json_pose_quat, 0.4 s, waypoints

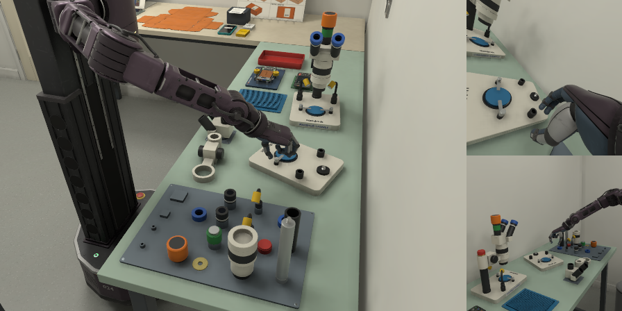R 629 -195 102, 11 16 -98, 92 36 16, 34, tips 12 16 104, 20 63 106, 6 62 105, -8 34 56, -18 33 50. Base. Camera 732 -965 651, -23 78 -59, 96 28 0
{"arm": {"position": [0.629, -0.195, 0.102], "rotation": [0.002, -0.556, -0.825, -0.098], "gripper": 0.034, "thumb": [0.012, 0.016, 0.104], "index": [0.020, 0.063, 0.106], "middle": [0.006, 0.062, 0.105], "ring": [-0.008, 0.034, 0.056], "little": [-0.018, 0.033, 0.050]}, "base": [0.000, 0.000, 0.000]}

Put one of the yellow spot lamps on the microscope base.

{"arm": {"position": [0.611, -0.313, 0.121], "rotation": [0.160, -0.655, -0.715, -0.182]}}
